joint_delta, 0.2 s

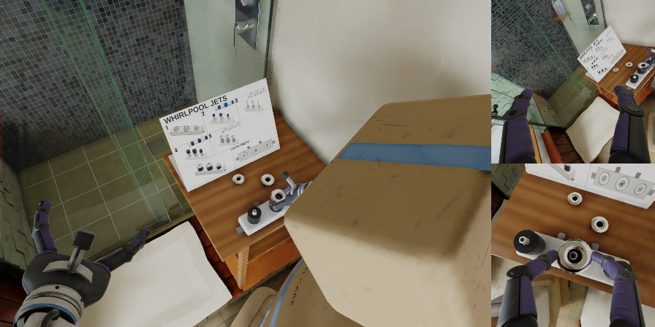R joints -33 6 0 124 4 -58 99, 283 -317 107, 54 -7 -84, -14 -99 0, 51, tips 0 -32 145, 0 36 146. L joints 92 51 -42 134 -76 -2 -170, 404 138 583, 58 -65 -49, -81 -41 -42, 126, tips 0 75 146, 0 -74 147. Torso joints 752. Base. Camera 114 178 1036, 30 -48 -82, -82 -57 3

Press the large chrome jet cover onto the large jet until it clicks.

R504498497484504512496485t500531488i500452480 L500500500500500500500500 B500500500
